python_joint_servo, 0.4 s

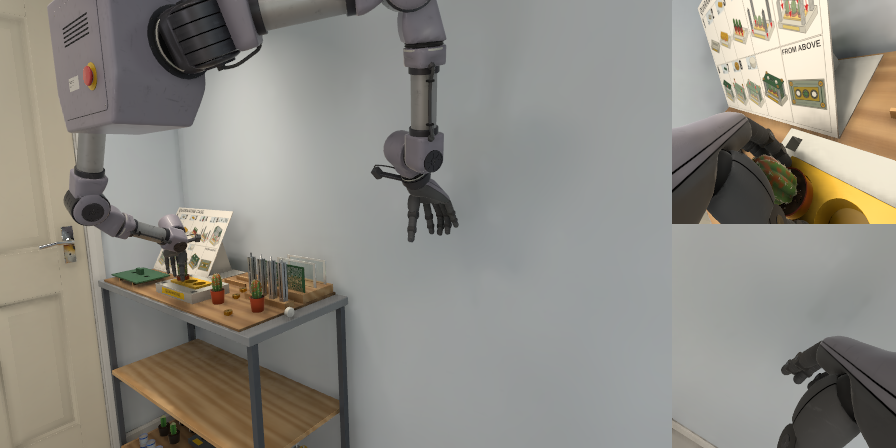R joints -65 130 103 -25 -22 153, 487 -386 280, 0 0 -100, 100 0 0, 96, tips 15 -12 123, 26 105 124, 5 106 125, -16 106 122, -40 102 103. L joints -9 24 74 -14 -49 76, 372 545 66, 3 0 -100, -50 -87 -2, 54, tips 15 -12 124, 24 -81 125, 5 -81 125, -14 -81 122, -35 -81 109. Torso joints 699. Base. Camera -399 -882 453, 75 65 -14, 65 -76 -4
right.servo_j([-1.133, 2.266, 1.796, -0.428, -0.392, 2.676])
right.gripper.move(0.096)
right.move_thumb(0.015, -0.012, 0.123)
right.move_index(0.026, 0.105, 0.124)
right.move_middle(0.005, 0.106, 0.125)
right.move_ring(-0.016, 0.106, 0.122)
right.move_little(-0.040, 0.102, 0.103)
left.servo_j([-0.155, 0.426, 1.300, -0.236, -0.850, 1.322])
left.gripper.move(0.054)
left.move_thumb(0.015, -0.012, 0.124)
left.move_index(0.024, -0.081, 0.125)
left.move_middle(0.005, -0.081, 0.125)
left.move_ring(-0.014, -0.081, 0.122)
left.move_little(-0.035, -0.081, 0.109)
torso.move(0.699)
base.move(0.000, 0.000, 0.000)

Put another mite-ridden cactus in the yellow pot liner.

right.servo_j([-1.133, 2.266, 1.796, -0.429, -0.392, 2.677])
left.servo_j([-0.199, 0.474, 1.438, -0.176, -0.949, 1.308])
left.move_index(0.024, -0.082, 0.125)
left.move_little(-0.035, -0.082, 0.109)
